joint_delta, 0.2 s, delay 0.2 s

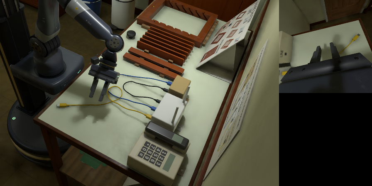R joints 2 21 93 -49 68 103, 470 -173 103, 6 -70 -71, -100 -8 0, 32. Torso joints 324. Base. Camera 864 -737 923, -23 62 -75, 88 46 10

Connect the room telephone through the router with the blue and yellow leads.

R526510490538601597500 B500500500
